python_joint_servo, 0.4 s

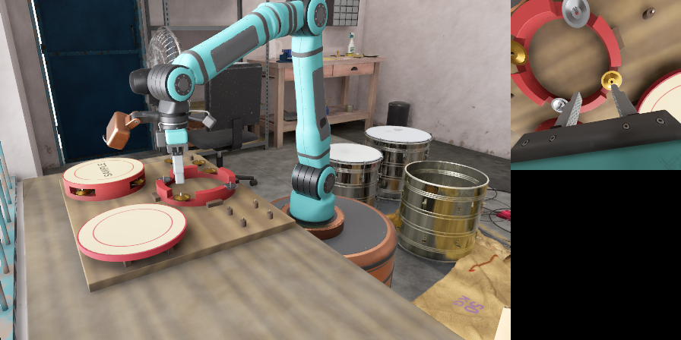R joints -19 6 105 0 69 33, 663 205 87, 0 0 -100, 25 97 0, 54. Camera 931 1053 424, -47 -81 -35, -87 50 0
arm.servo_j([-0.327, 0.099, 1.837, 0.004, 1.199, 0.577])
arm.gripper.move(0.054)

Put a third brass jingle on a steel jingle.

arm.servo_j([-0.154, 0.014, 1.934, 0.009, 1.191, 0.146])
